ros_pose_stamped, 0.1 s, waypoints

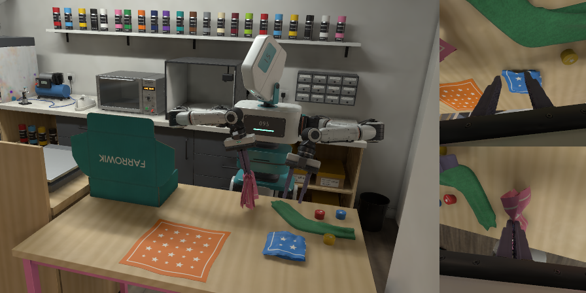R 412 -18 158, 0 28 -96, 0 -96 -28, 3. L 529 185 132, 45 -16 -88, 11 99 -12, 50. Base. Camera 1812 224 747, -92 -24 -32, -27 96 4
right_pose: {position: {x: 0.4120, y: -0.0176, z: 0.1584}, orientation: {x: -0.990, y: 0.001, z: 0.002, w: 0.142}}
right_gripper: {position: 0.0031}
left_pose: {position: {x: 0.5294, y: 0.1851, z: 0.1319}, orientation: {x: 0.039, y: 0.969, z: -0.072, w: 0.235}}
left_gripper: {position: 0.0501}
base: {forward: 0.0000, left: 0.0000, turn_left: 0.000}

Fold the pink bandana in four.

right_pose: {position: {x: 0.3845, y: 0.0026, z: 0.1611}, orientation: {x: -0.984, y: -0.003, z: 0.004, w: 0.177}}
right_gripper: {position: 0.0000}
left_pose: {position: {x: 0.5294, y: 0.1848, z: 0.1312}, orientation: {x: 0.039, y: 0.969, z: -0.071, w: 0.235}}
base: {forward: -0.0004, left: 0.0000, turn_left: 0.000}
